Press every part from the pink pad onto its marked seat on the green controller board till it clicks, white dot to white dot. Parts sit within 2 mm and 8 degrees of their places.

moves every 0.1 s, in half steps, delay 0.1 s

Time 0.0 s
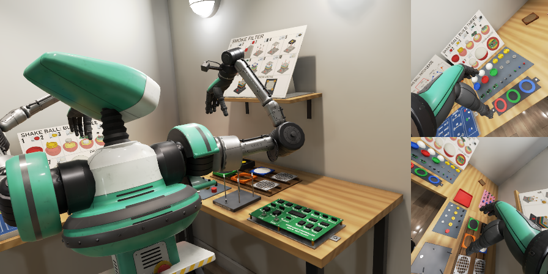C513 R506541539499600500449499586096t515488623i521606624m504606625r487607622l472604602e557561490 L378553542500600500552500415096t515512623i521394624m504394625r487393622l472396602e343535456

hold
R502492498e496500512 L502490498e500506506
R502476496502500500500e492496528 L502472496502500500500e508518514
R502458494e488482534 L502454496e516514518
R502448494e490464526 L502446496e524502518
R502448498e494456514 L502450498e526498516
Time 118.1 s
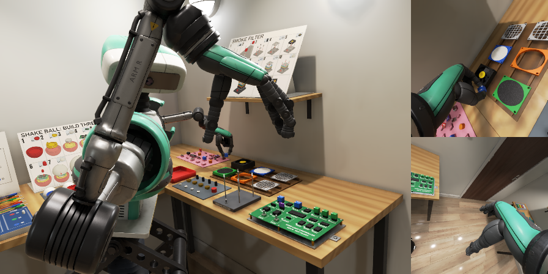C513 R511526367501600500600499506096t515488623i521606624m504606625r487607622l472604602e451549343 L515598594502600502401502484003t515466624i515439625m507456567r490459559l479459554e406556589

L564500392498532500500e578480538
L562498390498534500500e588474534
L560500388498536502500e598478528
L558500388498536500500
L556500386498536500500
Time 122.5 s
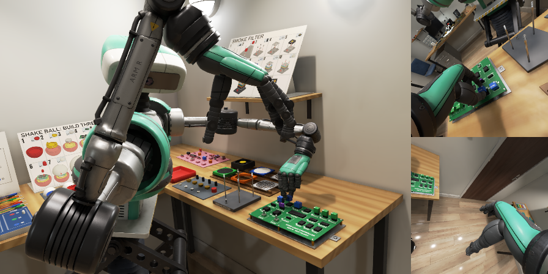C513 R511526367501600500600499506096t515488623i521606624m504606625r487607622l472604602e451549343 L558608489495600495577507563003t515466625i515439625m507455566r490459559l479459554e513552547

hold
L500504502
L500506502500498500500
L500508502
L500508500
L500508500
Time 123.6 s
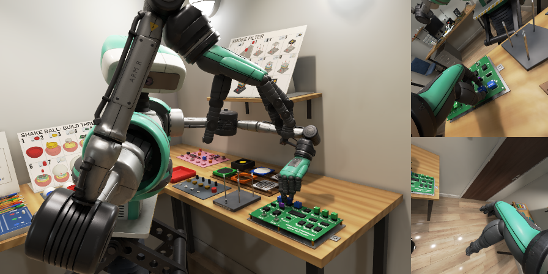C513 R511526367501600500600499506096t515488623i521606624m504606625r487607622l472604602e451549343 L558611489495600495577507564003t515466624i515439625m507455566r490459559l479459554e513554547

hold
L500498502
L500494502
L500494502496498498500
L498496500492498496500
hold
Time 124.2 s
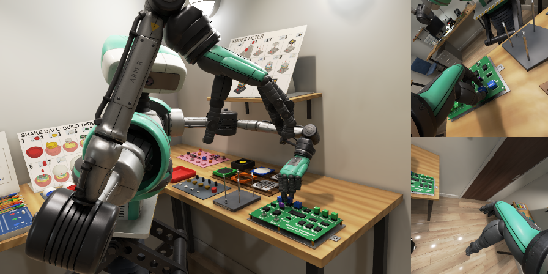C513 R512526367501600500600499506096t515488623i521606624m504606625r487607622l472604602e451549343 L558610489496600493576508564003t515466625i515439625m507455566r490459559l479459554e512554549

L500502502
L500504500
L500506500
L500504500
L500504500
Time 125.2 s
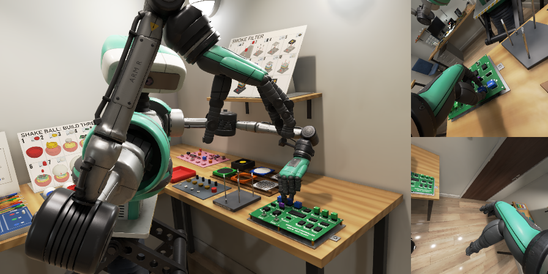C513 R511526367501600500600499506096t515488623i521606624m504606625r487607622l472604602e451549343 L558611489497600492576508564003t514466624i516440625m507455566r490459559l479459554e512554549

L500510502t504470486i505529486m500500499r499499498l500500499
L498512502m500500498l500500498
L498516502t504472487i505529486m500500497r500499498
L498518502r500499498l500499498
L496520502
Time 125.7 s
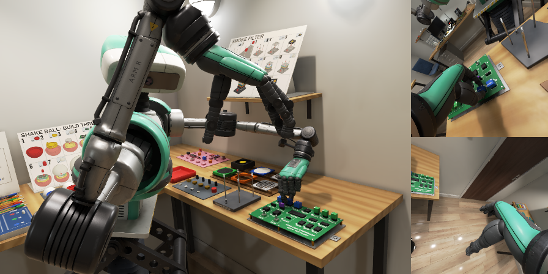C513 R511526367501600500600499506096t515488623i521606624m504606625r487607622l472604602e451549343 L558612489497600491576508564001t515464623i517440625m507455564r490458557l478459552e512555549

L496524502
hold
hold
L498510500t503478491i503522491e502496498
L500500500t501492498i501508498
L500498500t501500500i501500500
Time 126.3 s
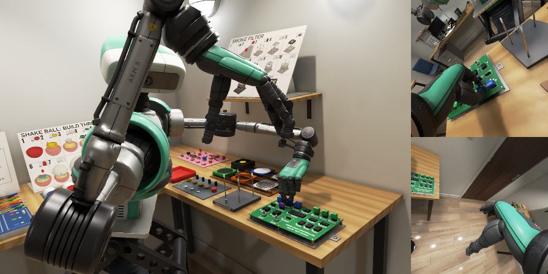C513 R511526367501600500600499506096t515488623i521606624m504606625r487607622l472604602e451549343 L558612489497600492576508564001t514464624i516440625m507455563r490457556l478458551e512554549

Lt500501500i500499500
Lt500501500i500498500
Lt500502500i500498500
hold
Lt500501499
Lt501502500i500501500m500501503r500501502l500501502
Li499500500m500500506r500501504l500501503
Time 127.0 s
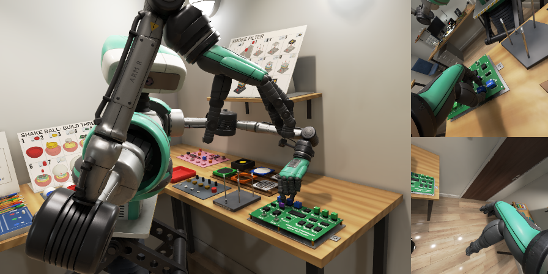C513 R511526367501600500600499506096t515488623i521606624m504606625r487607622l472604602e451549343 L558612489497600492576508564007t514468623i516437625m507456564r490458557l478458551e512554549

L500494500t501502501l501502506
L500488500i499499500m500500502r500501506l500501504
L500476500i500499500m499500502l500500503
L498466500r500501505l500500502
L498458500m500500502r500500502
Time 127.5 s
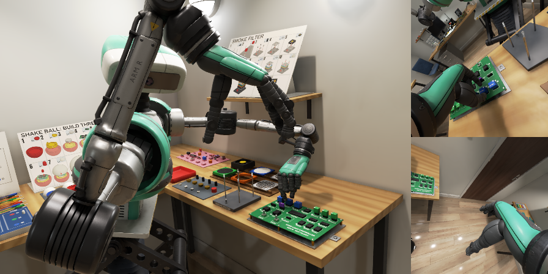C513 R512526367501600500600499506096t515488623i521606624m504606625r487607622l472604602e451549343 L558608489497600492576508564009t515470624i515436625m506456569r490459564l478460557e512553549

L500454500m500500502r500500502
L500462500m500500502l501500501
L498474500m500500502
Lm500500502
L500496500m500500502l500501501
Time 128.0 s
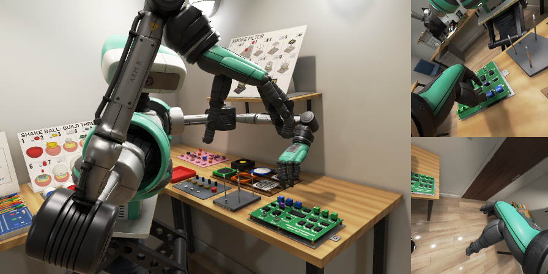C513 R511526367501600500600499506096t515488623i521606624m504606625r487607622l472604602e451549343 L558599489497600492576508564010t515471624i515435625m506456572r490459566l479460559e512549550

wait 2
Lt500502500i500498500m500500501
Lt500510502i500488503m499499511
Lt500524502i501475502m498487534
Lt500534499i504470499m499458546
Lt501530497i507475497m500446536
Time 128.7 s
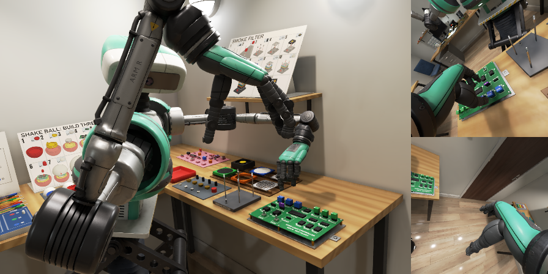C513 R511526367501600500600499506096t515488623i521606624m504606625r487607622l472604602e451549343 L558599489496600492576508564053t515494626i517410627m504441611r490460566l478461560e512549550

Li507484497m502454515
Lm502475502
hold
Lm500497499
L498500498500496500500t500491501i500506501m500506499e498492506
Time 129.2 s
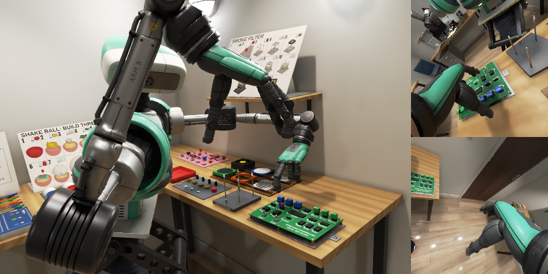C513 R511526367501600500600499506096t515488623i521606624m504606625r487607622l472604602e451549343 L558599489496600492576508564096t515512623i524395624m507394626r490460566l478461560e512549550

L494500494502488500500t500485501i500511501m500512500
L488498490502474502500t499486500i500512500m500512500
L482498482502460502500t499488500i500511500m500512500
L480498480502450502500t500488500i500511500m500512500
L480498484502444504500t500486500i500512500m500512500e470494556
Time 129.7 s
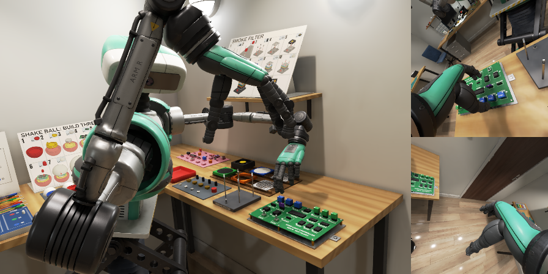C513 R512526367501600500600499506096t515488623i521606624m504606625r487607622l472604602e451549343 L555599486497600493559507580067t515493624i524411626m506410625r490460566l478461560e510548556

L482500490502442504500t500488500i500511500m500512500e468488556
L486500498502442502500t500490500i500512500m500512500e466486554
L490500510502442502500t500491500i500512500m500512500e462486554
L496498524500442502500t500499500i500502500m500502500r500500499e458484554
L500498536500442504500t501488497i499506498m500506498r500500497l501500498e456482552
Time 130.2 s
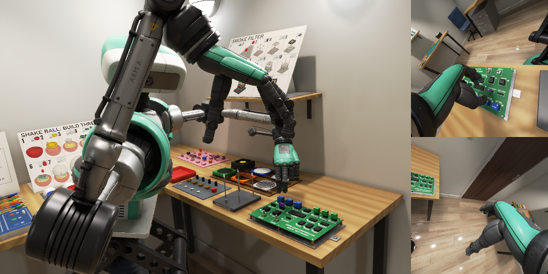C513 R512526367501600500600499506096t515488623i521606624m504606625r487607622l472604602e451549343 L552599486498600495508505599031t515476624i524430626m506430625r490460566l478461560e502545571

L502498546502442504500t500498500i500503500m500504500r500501500l501500500
L504498556502442502500t500495499i500505499m500504499r500501500l500500499
L506498564502442502500t501486496i499509498m499508498r500499498l500499498
L504498576502442502500t500499500i500501500m500501500r500499500l500500501
L500500590502442502500t501494499i500503500m500504500r500500499l500500499e432486544
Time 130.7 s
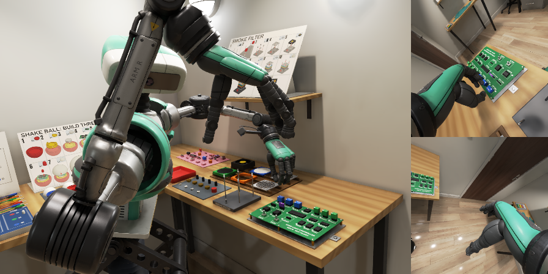C513 R511526367501600500600499506096t515488623i521606624m504606625r487607622l472604602e451549343 L553598503499600495450504586010t516463622i523438624m506437623r490459564l479461558e485540587

L488500604502444502500t499510503i501495502m500496502r500500502l500500502e418492546
L472498614502448502500e400504548
L455500620502452502500
L443500620502456502500i500499500
L439500618502458502500
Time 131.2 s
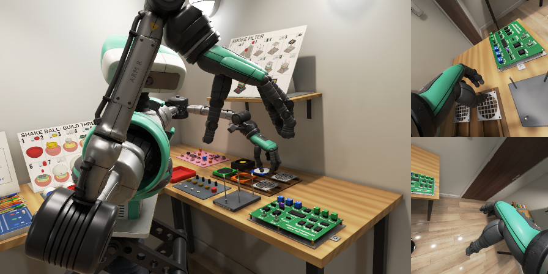C513 R511526367501600500600499506096t515488623i521606624m504606625r487607622l472604602e451549343 L545598534500600495415503553024t515473624i524434626m506433625r490459566l479461560e457543599

L439500618504460502500
L439500618504462502500
L439500618502462502500e386534482
L437500618502464502500e394538474
L435500618502466502500
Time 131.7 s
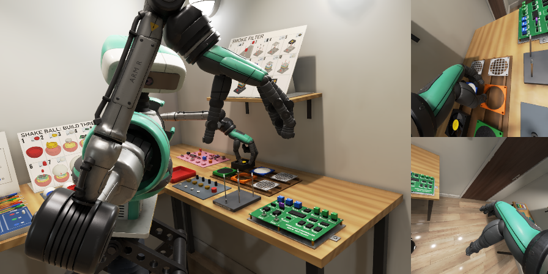C513 R511526367500600500600500506096t515488623i521606624m504606625r487607622l472604602e451549343 L529598566502600497402502519024t515473625i524433626m506433625r490459566l479461560e423552597

L433500618502466502500
L433500618502468502500e424518462
L433500618502470502500e436518462
L432500616502470502500e446516464
L432500616502470502500e456512468
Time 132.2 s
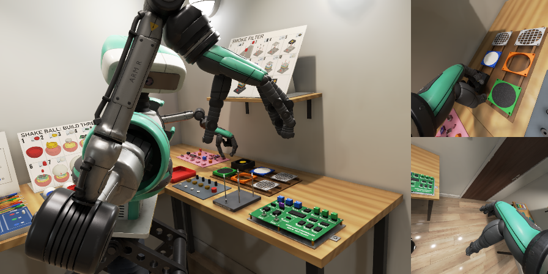C513 R511526367501600500600499506096t515488623i521606624m504606625r487607622l472604602e451549343 L511598598502600498401502488024t515473625i524433626m506433625r490459566l479461560e402557587

L436500616502472502500e468504472
L439500618502472500500e482500484
L445500622502474500500e490502492
L451500622502476500500e506504504
L455500624502478500500e514502512
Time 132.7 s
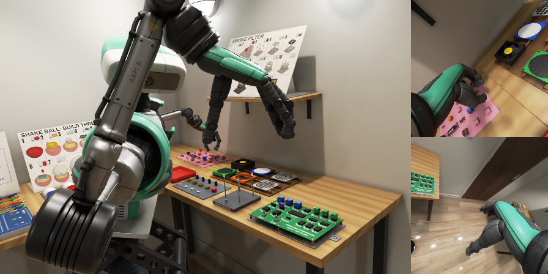C513 R511526367501600500600499506096t515488623i521606624m504606625r487607622l472604602e451549343 L495598631503600499407502463024t515473625i524433626m506433625r490459566l479461560e398559583

L455508624502478500500e522500516
L455514624502480500500e530500522
L455520622502482500500e534498524
L455524622504484500500e542500526
L462530608504488500500
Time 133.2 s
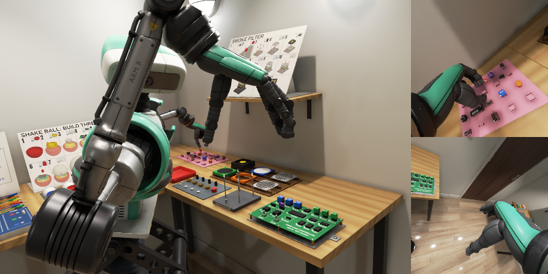C513 R511526367501600500600499506096t515488623i521606624m504606625r487607622l472604602e451549343 L484602662503600500414502448024t515473625i524433626m506433625r490459566l479461560e404558588

L472536582504492498500
L482538550504494500500
L494532522
L500522504504500500500
hold
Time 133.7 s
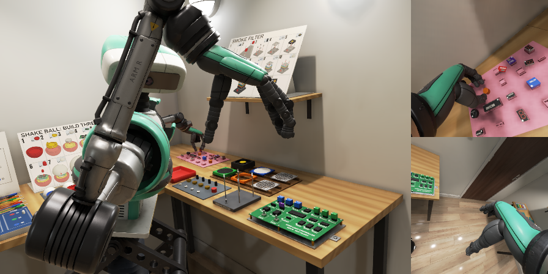C513 R511526367501600500600499506096t515488623i521606624m504606625r487607622l472604602e451549343 L478612677503600502417504444025t515473625i524433626m506433625r490459566l479461560e413560593

hold
hold
L502500500
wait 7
L500510500
L500522500
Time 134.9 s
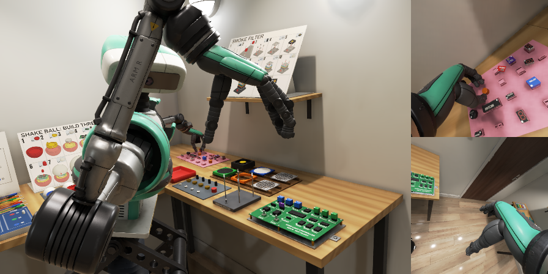C513 R511526367501600500600499506096t515488623i521606624m504606625r487607622l472604602e451549343 L479612677504600503417504444025t515473625i524433626m506433625r490459566l479461560e413560593

L500522500
L500514502500498498500
L500508500
L498504500
hold
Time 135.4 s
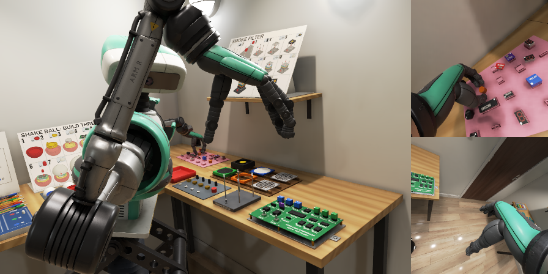C513 R511526367501600500600499506096t515488623i521606624m504606625r487607622l472604602e451549343 L479617677504600502418505443025t515473625i524433626m506433625r490459566l479461560e414561592

L500500500
Lt500496500i500503500m500503500
Lt500494500i500506500m500505500
Lt500494500m500505500
Lt500495500i500506500m500505500
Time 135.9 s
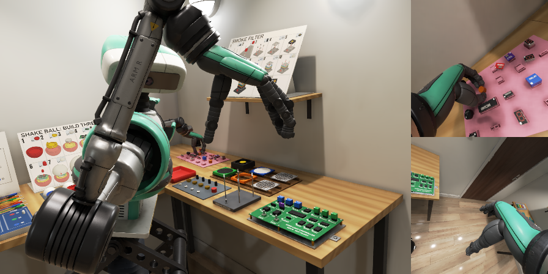C513 R511526367501600500600499506096t515488623i521606624m504606625r487607622l472604602e451549343 L479617677504600503418505443015t515468625i524438626m506438625r490459566l479461560e414561592

Lt500495500i500506500m500505500
Lt500500499i500504500m500501500
Lt501495498i499502498m500502498r500500499l500500499
Lt501492497m500503498r500500497l500500497
Lt501494498i500501499m500502499
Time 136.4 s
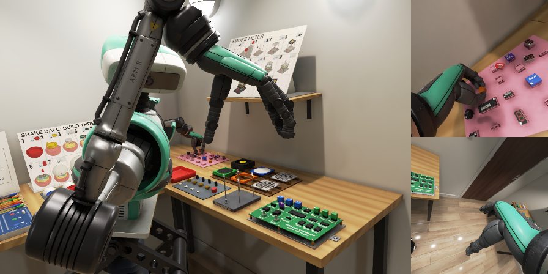C513 R511526367501600500600499506096t515488623i521606624m504606625r487607622l472604602e451549343 L478617677504600503418505443011t515467624i523441625m506440625r490459565l478461559e414561592

Lt501495499r500500497l501500497
Lt500496499r500500497l501499498
Lr500499498
hold
hold
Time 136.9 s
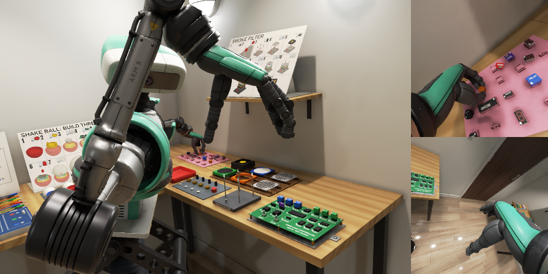C513 R511526367501600500600499506096t515488623i521606624m504606625r487607622l472604602e451549343 L478617677504600503418505443011t515467624i524441625m506440625r490459561l479460555e414561592

L500496500
L500490500
L500478500t500495499r500500499l500500499
L500466496
L504452482500502500500
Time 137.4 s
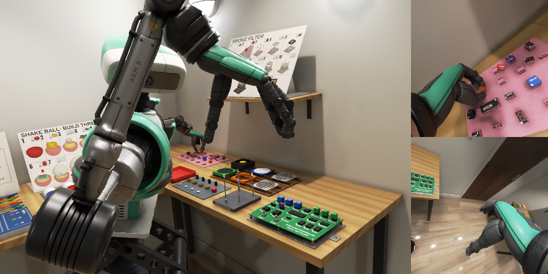C513 R511526367501600500600499506096t515488623i521606624m504606625r487607622l472604602e451549343 L479612677504600503418505443011t515466624i524441625m506439625r490459560l479460555e413560592

L510442460500506500500i499503499m500503499
L512446424500520502500t500495499e458504476
L516456390498536502500t500494499r499499499
L523464374498540500500l500500499
L527470372498536498500
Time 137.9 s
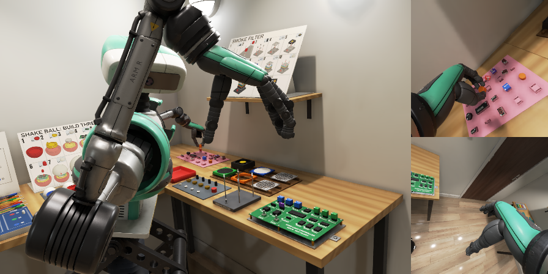C513 R511526367501600500600499506096t515488623i521606624m504606625r487607622l472604602e451549343 L482600658504600502409505459011t515466625i524441625m506440625r490458560l479460554e404560587

L533482374498534500500
L541492374498532500500e478510478
L551500376498530500500e488512486
L559506378496528500500e496502496
L567508382496524500500e508496508
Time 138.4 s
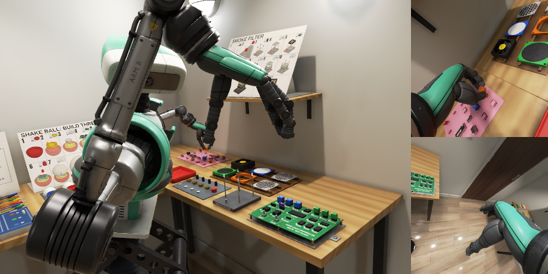C513 R511526367501600500600499506096t515488623i521606624m504606625r487607622l472604602e451549343 L494597621504600501401505490011t515466625i524441625m506440625r490458559l478460554e395561580

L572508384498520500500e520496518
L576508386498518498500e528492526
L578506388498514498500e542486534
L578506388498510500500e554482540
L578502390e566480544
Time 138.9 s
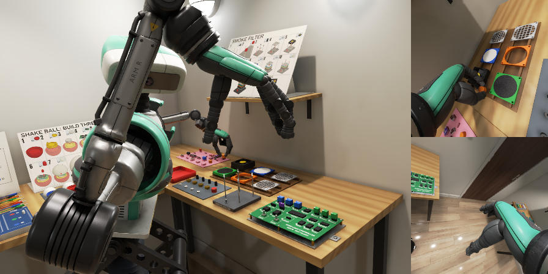C513 R511526367501600500600499506096t515488623i521606624m504606625r487607622l472604602e451549343 L512599593505600500400505504011t515466625i524441625m506439625r490458559l478460554e401559586

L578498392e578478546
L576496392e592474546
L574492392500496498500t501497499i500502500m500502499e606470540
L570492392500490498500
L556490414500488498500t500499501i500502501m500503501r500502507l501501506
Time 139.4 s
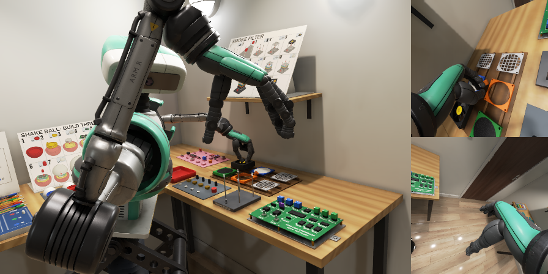C513 R511526367501600500600499506096t515488623i521606624m504606625r487607622l472604602e451549343 L533598563505600500400505503002t516460623i523444625m506443624r490458559l478460554e425552598

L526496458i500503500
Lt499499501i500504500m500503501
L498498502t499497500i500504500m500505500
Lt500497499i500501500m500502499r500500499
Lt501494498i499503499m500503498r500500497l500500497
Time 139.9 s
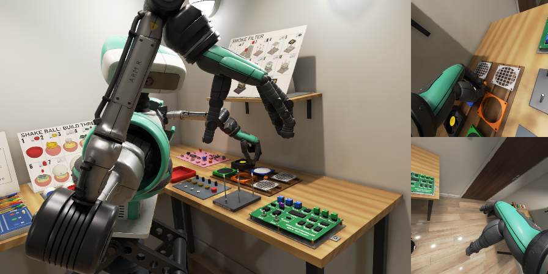C513 R511526367501600500600499506096t515488623i521606624m504606625r487607622l472604602e451549343 L538597554505600500400505499000t515459624i524448625m506448625r490460566l479461559e439547600

Lt501494498m500502499r500500498l500500498
Lt500497499i500501500m500500499
Lt500505500i500494500m500494500r500500501l500500501
Lt500512501i500489500m500489501r500500502l500500502
Lt500513501i500489500m500489501
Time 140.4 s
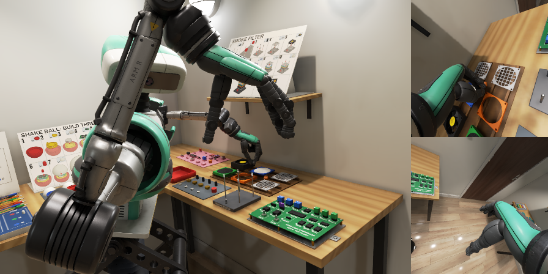C513 R511526367501600500600499506096t515488623i521606624m504606625r487607622l472604602e451549343 L538597554505600500400505499005t515462624i523443625m506442625r490460565l478461558e439547600

hold
hold
Lt500501500i500499500
hold
Lt500505500i500495500m500495500
hold
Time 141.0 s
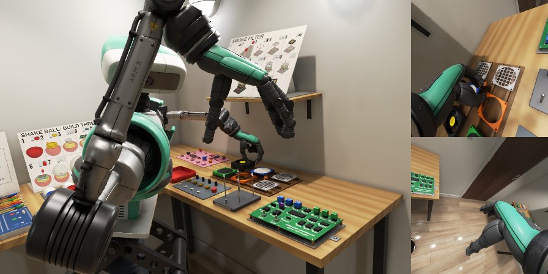C513 R511526367501600500600499506096t515488623i521606624m504606625r487607622l472604602e451549343 L538597554505600500400505499022t515472625i523435625m506434625r490460566l478461559e439547600

Li500496500
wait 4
Li500499500
Lt500506501i499492502m500506497
Lt500518502i497480502m499518483
Lt500528500i494472499m499525464
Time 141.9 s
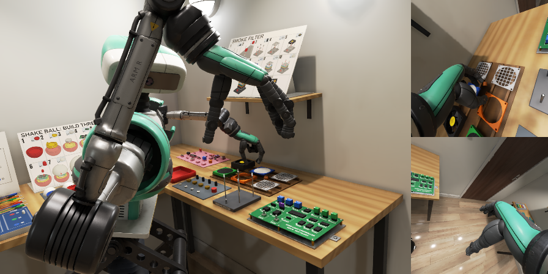C513 R511526367501600500600499506096t515488623i521606624m504606625r487607622l472604602e451549343 L538597554505600500400505499038t515483626i522421628m506440619r490460566l478461559e439547600

Lt500529497i493474496m500518461
Lm501506474
Lm501501489
Lm501500494
Lm500500495
